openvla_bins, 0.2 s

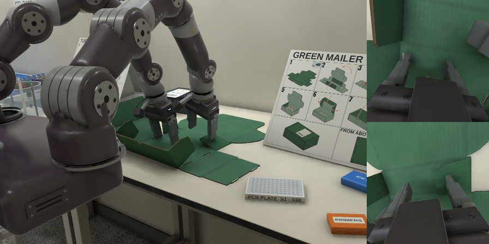R 58 24 1202, 4 78 62, 70 42 -57, 73. L -55 48 1229, 20 88 44, 69 19 -70, 69. Base. Camera 448, -6 -95 -32

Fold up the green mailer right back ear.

127 134 131 128 128 128 197 128 128 128 128 128 128 189 128 128 128
